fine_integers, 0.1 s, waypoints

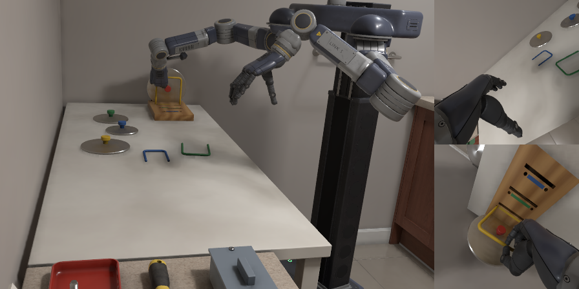R 347 -694 147, -38 -91 -16, -2 17 -98, 0, tips 18 37 105, 19 53 108, 6 45 63, -10 43 56, -22 42 51. L 455 182 237, 0 1 -100, -95 30 0, 96, tips 15 12 123, 21 -106 124, 4 -106 125, -13 -107 122, -28 -104 102. Base. Camera 1179 1227 487, -49 -82 -29, -87 49 7
34718,-69390,14703,-3394,-21545,18112,0,1775,3723,10542,1895,5311,10765,628,4526,6269,-1008,4345,5572,-2205,4155,5071,45469,18177,23723,-18582,25300,70,9600,1505,1200,12308,2110,-10566,12424,401,-10619,12530,-1255,-10690,12154,-2815,-10436,10223,0,0,0

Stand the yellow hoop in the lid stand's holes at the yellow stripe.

34720,-69391,13856,-3527,-21593,18016,0,2147,5332,9639,2348,3623,9383,626,4443,6274,-1036,4283,5596,-2173,4154,5065,45450,18237,23721,-18625,25248,40,9600,1501,1197,12309,2112,-10565,12424,401,-10619,12530,-1257,-10691,12154,-2816,-10436,10223,17,62,5
